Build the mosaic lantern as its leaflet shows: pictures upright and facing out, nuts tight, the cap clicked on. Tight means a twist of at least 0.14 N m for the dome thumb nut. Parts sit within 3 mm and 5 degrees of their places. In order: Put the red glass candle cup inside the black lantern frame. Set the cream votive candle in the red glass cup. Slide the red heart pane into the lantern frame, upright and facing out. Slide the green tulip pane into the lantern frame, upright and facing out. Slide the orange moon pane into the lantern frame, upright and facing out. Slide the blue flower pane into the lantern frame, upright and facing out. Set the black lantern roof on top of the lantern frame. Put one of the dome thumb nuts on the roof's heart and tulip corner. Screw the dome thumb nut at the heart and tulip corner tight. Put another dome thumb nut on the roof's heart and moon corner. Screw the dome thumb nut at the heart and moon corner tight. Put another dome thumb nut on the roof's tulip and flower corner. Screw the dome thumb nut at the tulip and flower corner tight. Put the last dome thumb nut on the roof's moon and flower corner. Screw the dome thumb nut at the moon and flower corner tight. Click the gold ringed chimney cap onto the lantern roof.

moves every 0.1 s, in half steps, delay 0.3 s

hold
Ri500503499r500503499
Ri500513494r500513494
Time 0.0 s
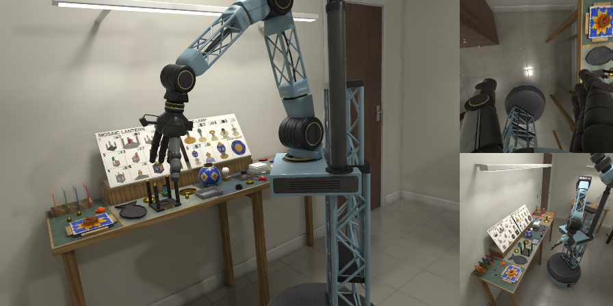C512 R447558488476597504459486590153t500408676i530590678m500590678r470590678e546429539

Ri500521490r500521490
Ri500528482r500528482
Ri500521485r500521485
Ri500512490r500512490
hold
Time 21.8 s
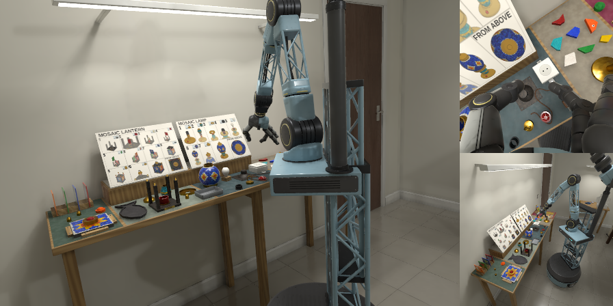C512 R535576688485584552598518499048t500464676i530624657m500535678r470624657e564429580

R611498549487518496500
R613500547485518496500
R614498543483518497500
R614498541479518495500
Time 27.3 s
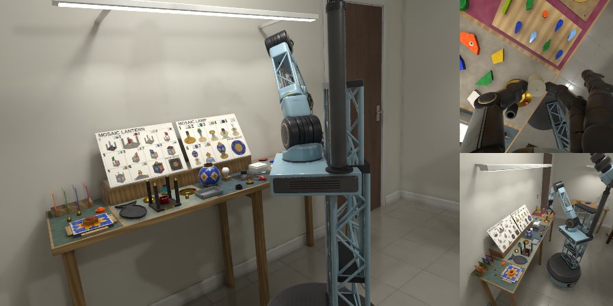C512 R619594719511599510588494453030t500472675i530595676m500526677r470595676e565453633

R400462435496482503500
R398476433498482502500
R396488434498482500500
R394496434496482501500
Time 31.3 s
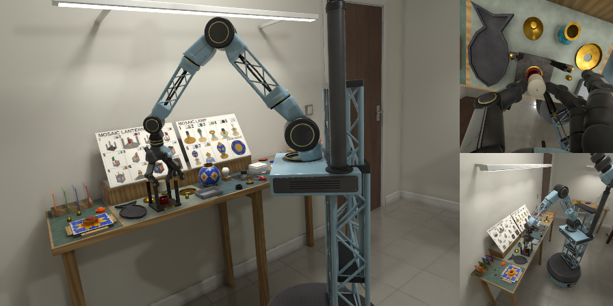C512 R415600589495599514572494569030t500472675i530595677m500526677r470595677e498449565

hold
R498512500500502500500
R498526498
R498534498500502500500
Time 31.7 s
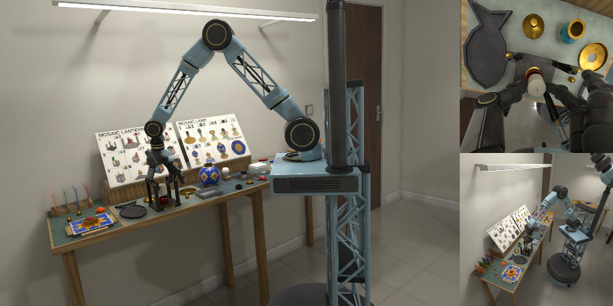C512 R415604589495599514572494569030t500472675i530595677m500526677r470595677e497450565

R500532500
R500530500e481516505
R500528500e483516505
R500518500e490510502
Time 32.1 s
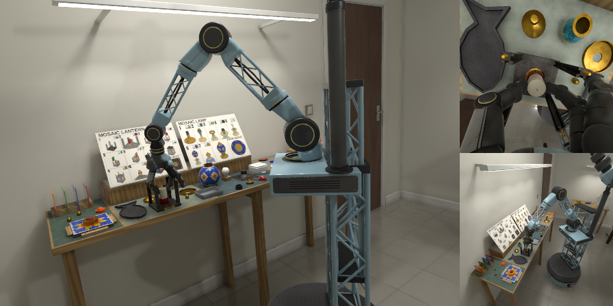C512 R414609589495599514573494568030t500472675i530595677m500526677r470595677e493452565

Re496504501
hold
hold
Rt500508498m500488497
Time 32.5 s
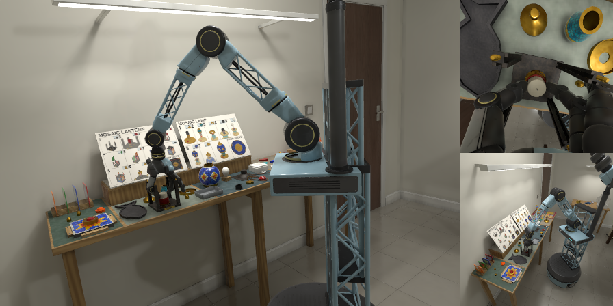C512 R414614589495599514573494568030t500473675i530595677m500526677r470595677e490455565

Rt500503499m500496499
Rt500499500m500501500
hold
Rt500499500
Rt500499500m500501500
Rt500497500m500502500
Rt500492500i500510495m500507500r500510495
Rt500491500i500517491r500517491
Rt500494500i500521487m500504500r500521487
Rt500498500i500519487r500519487
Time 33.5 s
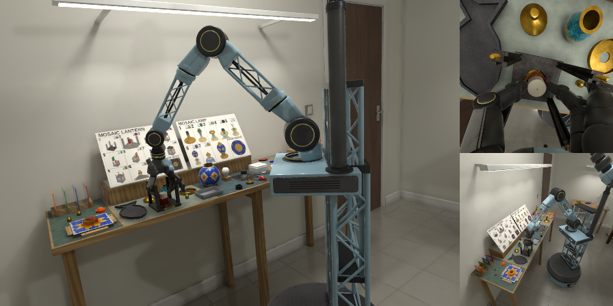C512 R415614589495599514573494568035t500470675i530595677m500529678r470595677e490455565

Ri500513490r500513490
R500496500i500509492r500509492
R500480500i500505496r500505496
R500460500i500503497r500503497
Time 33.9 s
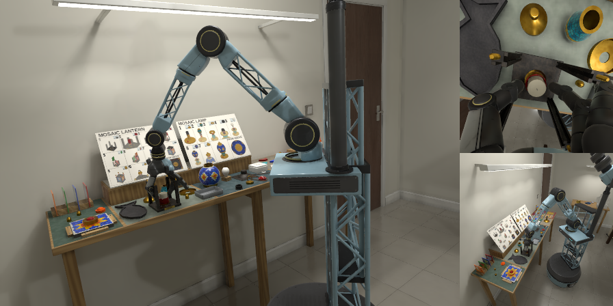C512 R415614589495599514573494568048t500463676i530615665m500534678r470615665e490455565

R500442500
R500434500500498500500
R500432500502490500500i500502498r500502498
R500432502502476502500i500503497r500503497
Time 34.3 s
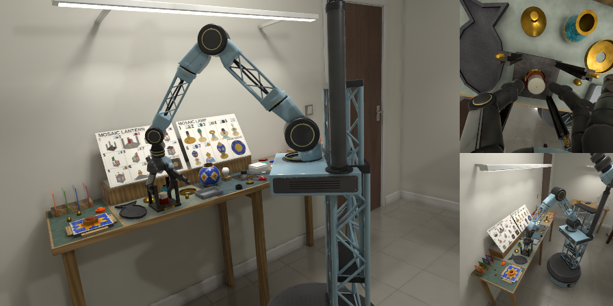C512 R415610589495599514573494568048t500463676i530625657m500534678r470625657e493453565

R498432502505450507500i500503497r500503497e560464519
R498434502510428511500e569462523
R500438502514418512500i500503497r500503497e572464519
R502442500518416513500i500507494r500507494e573466515
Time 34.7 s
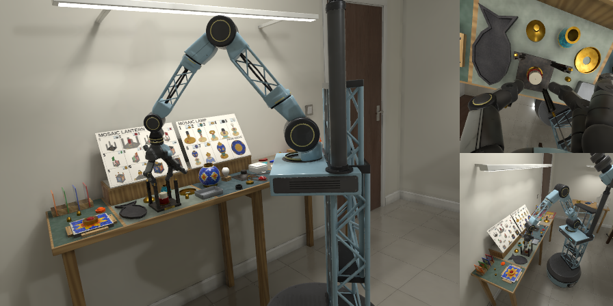C512 R414595589493599515567494574048t500463676i530620661m500534678r470620661e502446565

R512442498522416513500e579466510
R524442496526418512500e583466503
R537444492530422511500e590466494
R545448491532428511500
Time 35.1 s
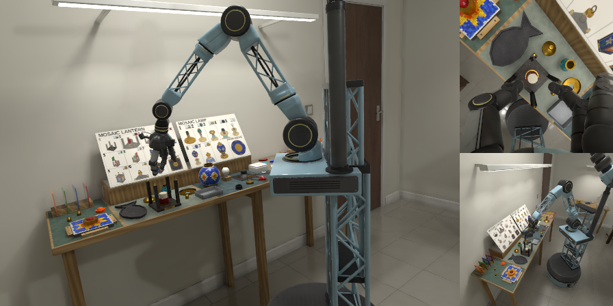C512 R414582589475596515515489598048t500463676i530618663m500534678r470618663e517438569

R549454490530438511500
R547462488528446508500
R547466488525452506500
R539472492521462507500
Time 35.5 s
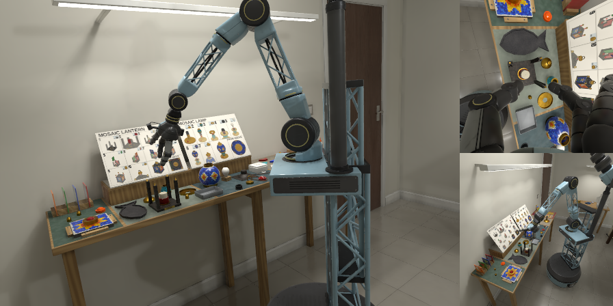C512 R420569587458589515460467585048t500463676i530625657m500534678r470625657e537431567

R532480495517472505500
R524486496515478504500
R521488495512480502500
R523488492512480502500
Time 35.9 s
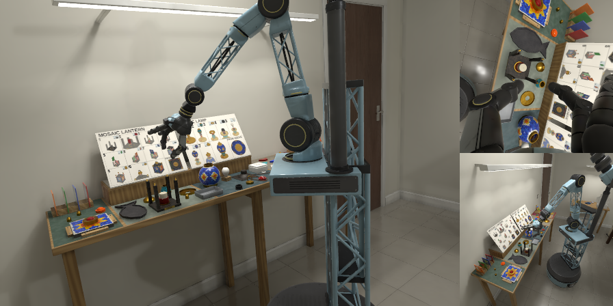C512 R430561585447583515436449558048t500463676i530625657m500534678r470625657e553427561

R521488495513480504500
R520490497513482504500
R520496497513484504500
R517500495512484502500
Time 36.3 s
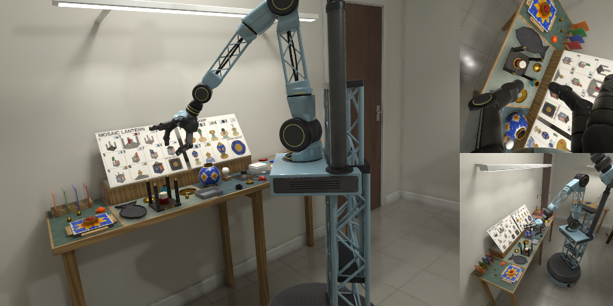C512 R435558584442580514429442541048t500463676i530625657m500534678r470625657e560426556

R510502496
R504500499502496500500
hold
hold
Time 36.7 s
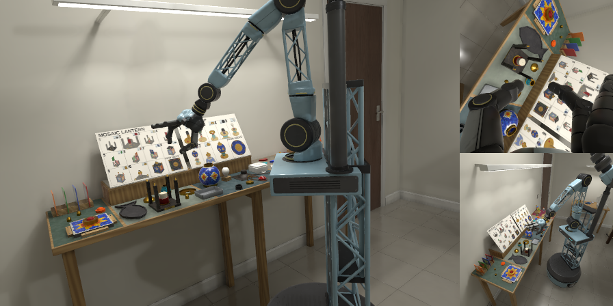C512 R439557583438577515427437525048t500463676i530625657m500534678r470625657e566426553

hold
B500500504
B500500510
B500500519
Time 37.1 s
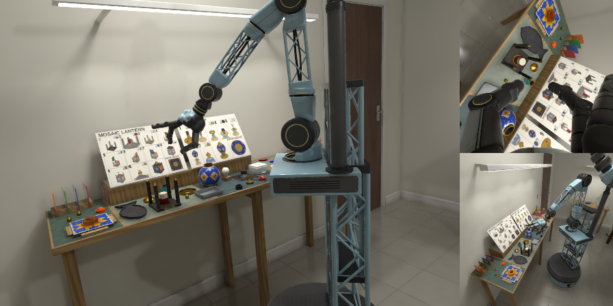C512 R439557583438577514426437523048t500463676i530625657m500534678r470625657e566426553

B500500527
R500500498 B500500535
B500500542
B500500549
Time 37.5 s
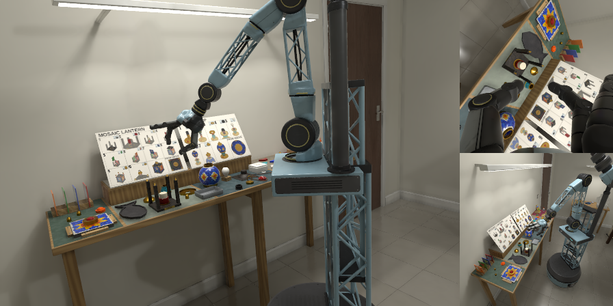C512 R438557577438577512425437521048t500463676i530625657m500534678r470625657e566426553

B500500555
B500500561
B500500566
R502500498 B500500571
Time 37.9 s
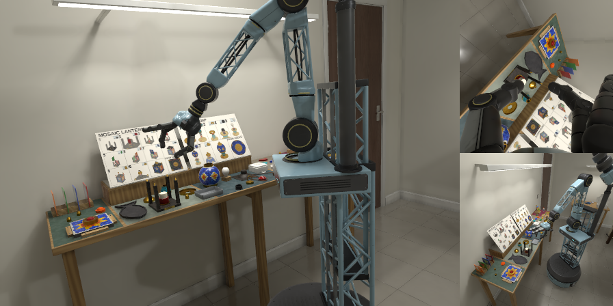C512 R436557557437577503423437510048t500463676i530625657m500534678r470625657e566426551

B500500574
B500500576
B500500578
B500500579
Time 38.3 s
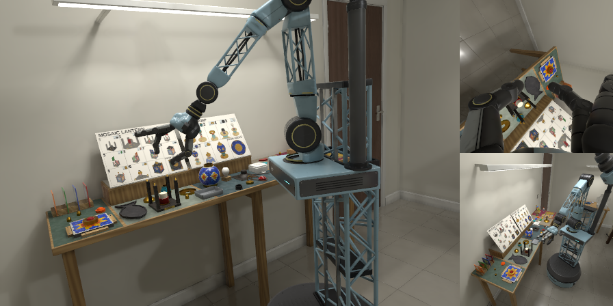C512 R438557527437577490423437495048t500463676i530625657m500534678r470625657e567426547

B500500579
B500500578
B500500576
B500500573
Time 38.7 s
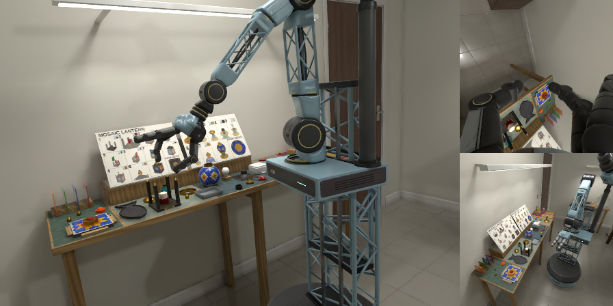C512 R448557493441577476426437477048t500463676i530625657m500534678r470625657e568426543

B500500570
B500500565
B500500560
R498500500 B500500555
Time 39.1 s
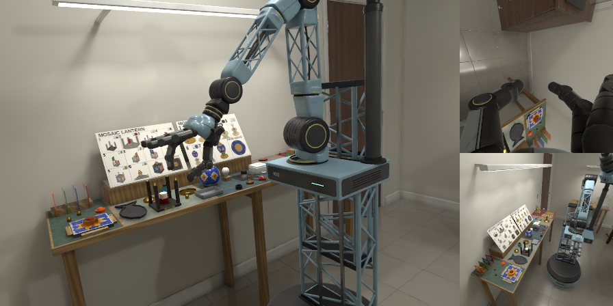C512 R464557464448577464433437461048t500463676i530625657m500534678r470625657e571426539

B500500549
B500500542
B500500534
B500500526
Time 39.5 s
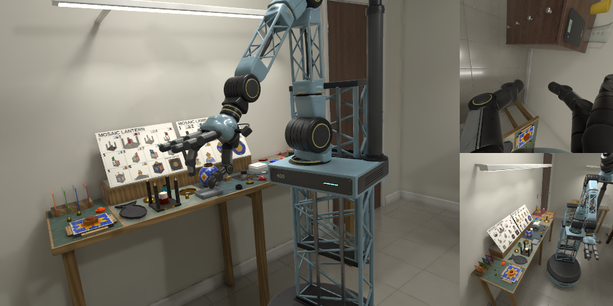C512 R481557445455577455441437450048t500463676i530625657m500534678r470625657e573426537

R500500500 B500500518
B500500510
R498500502 B501500502
B504500493
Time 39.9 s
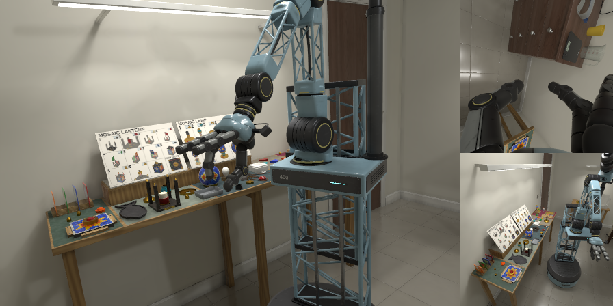C512 R492557435460577451446437444048t500463676i530625657m500534678r470625657e575426536

B509500483
B515500473
R498500498 B520499464
B525499456
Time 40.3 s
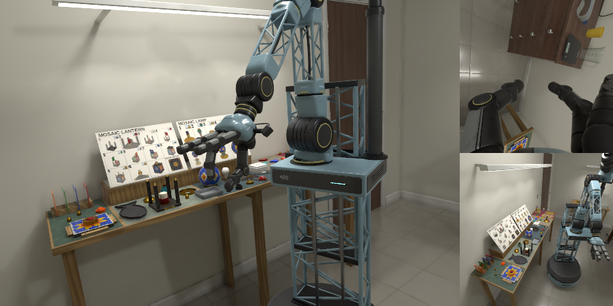C512 R491557435459577451446437445048t500463676i530625657m500534678r470625657e574426536

B529499450
B533498443
B536498435
R496500503 B539498432
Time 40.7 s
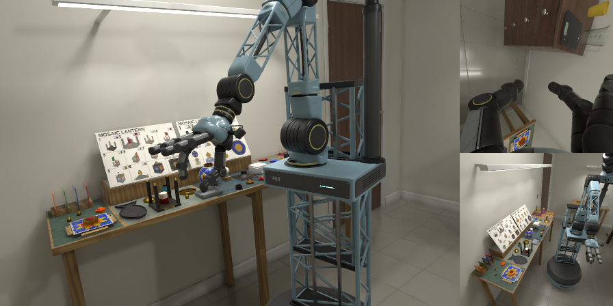C512 R472557439454577456440437451048t500463676i530625657m500534678r470625657e567426531

B542497428
B543497424
B544497424
B544497424
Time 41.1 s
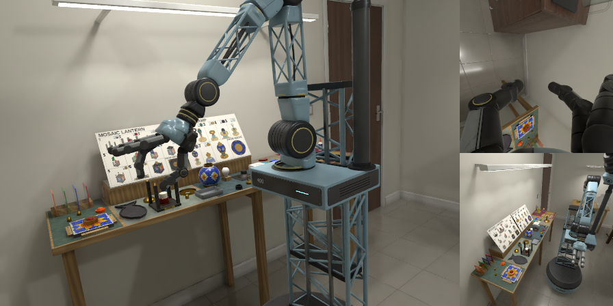C512 R441557452447577466432437464048t500463676i530625657m500534678r470625657e553426523

R500500500 B544497424
B543497426
B541497429
B538497433
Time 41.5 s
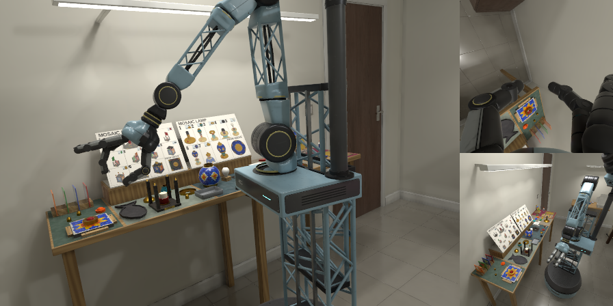C512 R409557474440577479425437480048t500463676i530625657m500534678r470625657e534426518

B535497439
B532498445
B528498453
R502500500 B524499460
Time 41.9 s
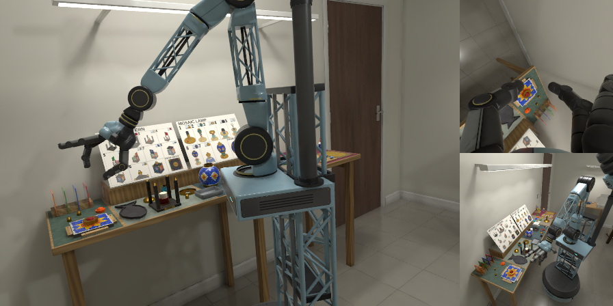C512 R384557501437577492423437497048t500463676i530625657m500534678r470625657e516426517

B519499468
B514499476
R502498500 B508499485
R502498498
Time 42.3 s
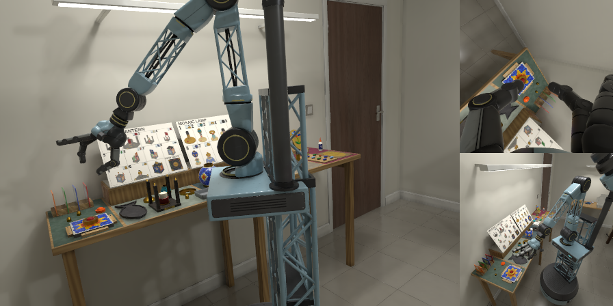C512 R371557520437577500423437507048t500463676i530625657m500534678r470625657e503426518

hold
hold
hold
hold
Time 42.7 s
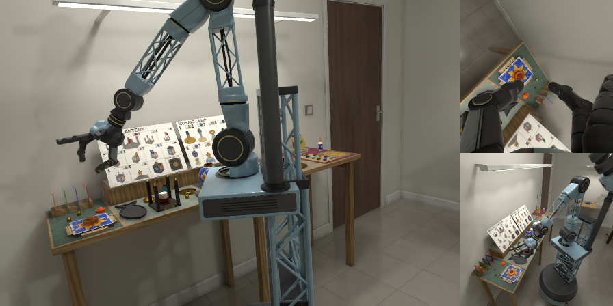C512 R368557525437577503423437510048t500463676i530625657m500534678r470625657e499426519

hold
Rt500499501m500501501 B500500500
Rt500490503i500494504m500510503r500494504
Rt500473506i500483512m500525505r500483512
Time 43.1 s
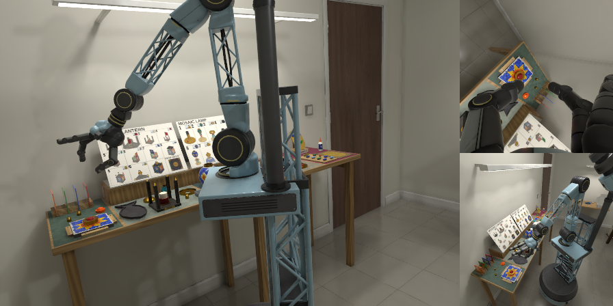C512 R369557525437577503423437510048t500463676i530625657m500534678r470625657e499426519

Rt500453502i500473517m500545502r500473517
Rt500453498i500478513m500546498r500478513
hold
Ri500491503m500516496r500491503
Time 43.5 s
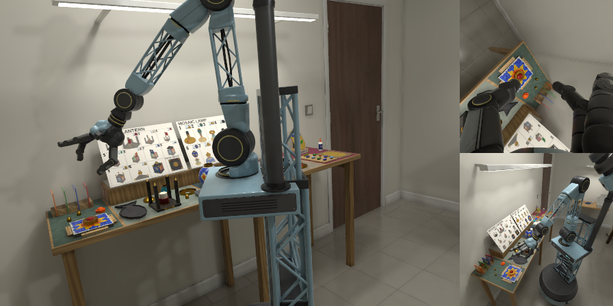C512 R369557525437577503423437510077t500449680i530612667m500549682r470612667e499426519

Rt500492497
hold
R500494500t500499499i500497501m500499500r500497501
R500468500t500504499i500494500m500495499r500494500
